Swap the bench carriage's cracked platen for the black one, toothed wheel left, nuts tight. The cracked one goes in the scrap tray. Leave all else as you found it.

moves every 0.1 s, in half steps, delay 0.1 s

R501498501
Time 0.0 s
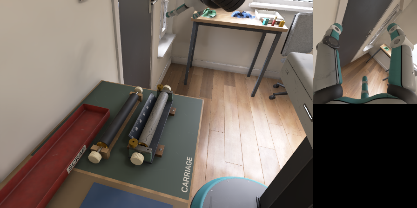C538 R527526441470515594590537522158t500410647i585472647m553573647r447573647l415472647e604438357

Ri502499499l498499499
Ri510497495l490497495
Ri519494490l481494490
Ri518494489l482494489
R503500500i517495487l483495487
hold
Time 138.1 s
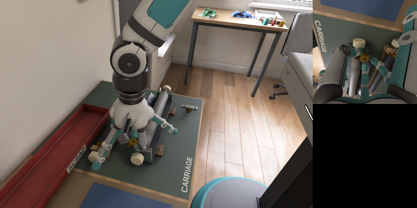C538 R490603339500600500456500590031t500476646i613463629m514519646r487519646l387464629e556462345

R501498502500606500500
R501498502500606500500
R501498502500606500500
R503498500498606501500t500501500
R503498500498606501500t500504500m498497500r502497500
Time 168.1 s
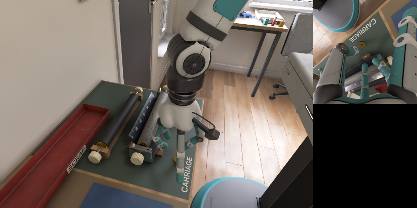C538 R518600337501600502405500530043t500470646i609464632m517524646r483524646l388464630e570451344

R466496505506512498500t500495500m503504500r497504500
R466498505507512500500t500497500
R466498505507512500500t500495500m503505500r497504500
R466498505507512500500t500498500m502502500r498502500
R465498506508512501500t500495500m503504500r497504500
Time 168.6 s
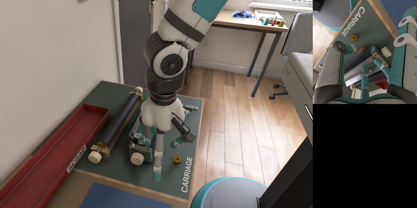C538 R508599338503600508409499541056t500464646i610465632m521529647r479529646l387463629e566454343

R466498507508512501500t500497500m502502500
R467498506508514501500t500495500m503505500r497505500
R467500506508512501500t500498500m501502500r498502500
R472500505510510500500t500495500m503504500r497504500
R481500504509508499500m503504500
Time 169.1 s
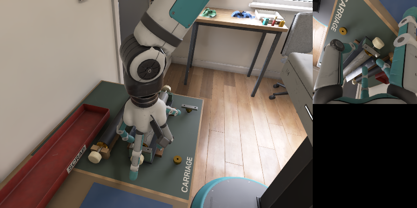C538 R498600340504599517415495552068t500458646i610465632m525534647r475534647l387463629e560459341

R490502503507506500500r498503500
R497502502504502499500
Rt500499500
hold
hold
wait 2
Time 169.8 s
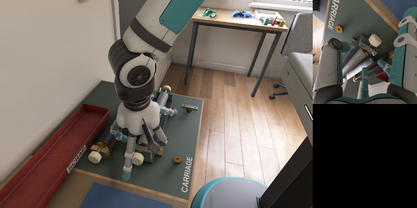C538 R496600340505598520416494554076t500454646i610465632m527537647r473537647l387463629e558461340

R503512500
R503524500500502500500
R501528502
R501522502
R502514503
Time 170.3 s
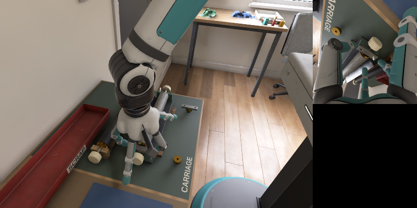C538 R496606340506598520416494554076t500454646i610465632m527537647r473537647l387463629e555464339

R503508500
hold
hold
Rt500501500i503499497m499498500r501499500
Rt500505500m497496500r503496500
Rm497496500
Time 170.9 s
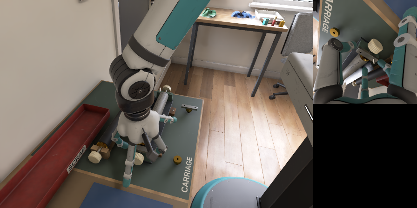C538 R496607340506598520416494554074t500455646i610465632m527536647r473536647l387463629e554465339

Rt500505500m497496500r503496500
Rt500501500m500499500r500499500
Rt500504499i502499498m498497499r502497499l501500501
Rt500509498i499500501m495493498r505494498l503501503
Rt500512496i496501504m493490497r507491497l506502506
Ri493502505l508503506
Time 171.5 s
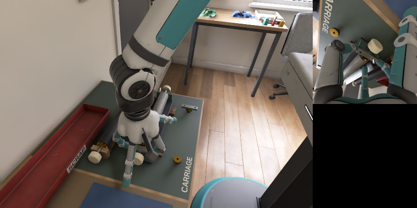C538 R496607340506598520416494554061t500462646i610464632m523533646r478530646l388463630e554465339

R502490503t500511496i493502505m493489496r504495498l507502506
R502480503t500511497i494502505r502496499l506502505
R501476502t500510497i494502504m494489497l506502504
R501476502t500509497i494502504m495490497l504501503
R501472502t500507498m496491498r499502501l502501501
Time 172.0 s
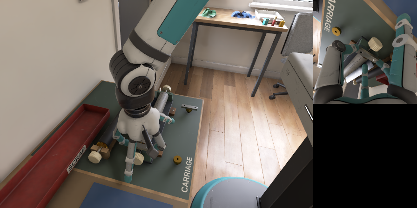C538 R496604340506598520416494554054t500463646i601467639m523533646r483523643l399467639e555463339

R507470503t500505499i496501502m497492498r498503502l503501502
R533476501t500503499m498493498r497504501l502501501
R562484497t500502499m498494498r497504501
R585492495t500502500i501500499m499495499l499500499
R596502497t500504499i503499498m498494499
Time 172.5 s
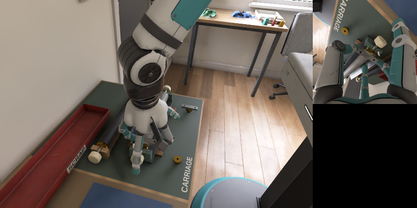C538 R502599340505598520416493554058t500462646i594469643m523532647r481527645l403468641e562457340

R587518501t500508498i502499499m496492498r501498500l501500500
R568532503t500509497i498501501m495492497r502497499l503501502
R543546501i495502502m495491497l505502503
R523550501t500506498i495502502m496492498r500499500l505502503
R510542500t500504499i498500501m498493498r499501501l502501501
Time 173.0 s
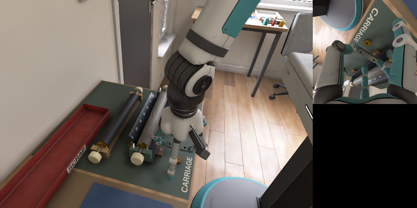C538 R522605340505598520416493554056t500463646i594470643m523533647r481526645l405469642e566454339

R503528500t500503499i503499499r498502501l499500499
R503514500t500502500i506498497m499494499r499502501l496498497
R504506502i507498496m499495499r499502501l494498496
R502502503i507498496l493498496
R501500502t500503499i506498496m498496499r499502500l493498496
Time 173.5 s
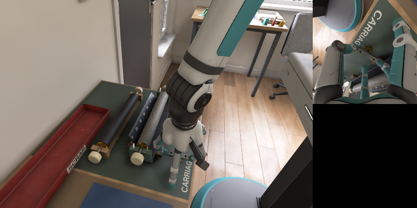C538 R523612340506598520416494554059t500461647i597469641m524532647r480528646l404469641e561458337

Rt500502499i506498496m498497499l494498496
Ri505498496l495498497
Ri504499497l496499497
Rt500506498i501500499m497494498r501498499l499500499
Rt500508498i495502504m495492498r503496499l502501502
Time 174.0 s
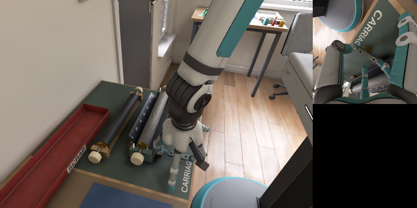C538 R523613340506598520416494554061t500461647i605466635m523532647r479529646l394466635e561459337

Rt500509498i494502504r503496499l506502504
Ri494502504m495491497r502497499
R503500500503498500500t500505498i493502504m497492498r500499500l505501504
R503504500504498502500t500503499i494502504m498493498r499502501l506502503
R501508502503500500500t500502499i497501502m498494498r498503501l503501502
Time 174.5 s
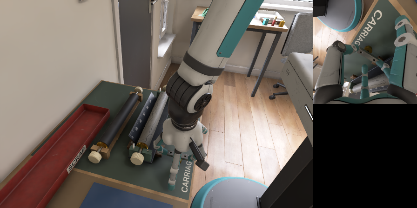C538 R523613340505598521416493554056t500463647i598468640m523533647r482525645l400468639e561459337

R502508503i502499499m498495499l499500499
R501506502t500502499i505498497m499496499l496498497
R503504500i507498496r499502500l495498496
R503502500t500503499i506498496m498495499r499501500l495498497
R503502500i503499498r500499500l497499498
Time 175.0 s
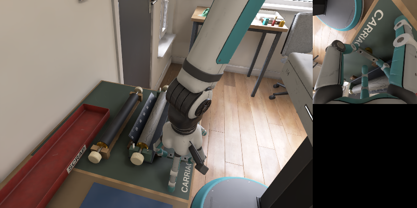C538 R523615340505597522416492554060t500461647i600468639m523532647r480528646l400467639e559461336

Rt500501500i499500501m499498500r500499500l501501501
Rt500499500i496501502m500501500l504501502
Rr500501500
Rt500499500m501501500
Rt500499500r499502500
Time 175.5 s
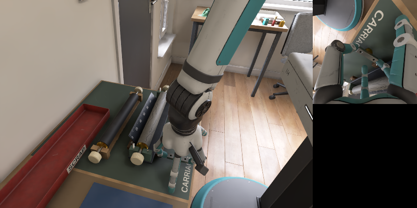C538 R523616340505597522416492554061t500460647i599468640m524534647r479528646l401467639e559461336

Rt500497500m502502500r498503500
Rr498503500
Ri506498496r497504501l494498496
Ri510497493l490497493
Ri511497492m500499500r498503501l490497492
Rm500499499l493498494
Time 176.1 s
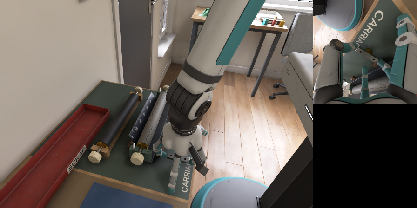C538 R523616340505597522416492554069t500457647i603466636m525536647r476533646l396466636e559461336

Ri505498496r499501500l495499496
hold
Ri502499498
R501496502
R501482502
R502464503t500501500m499500500
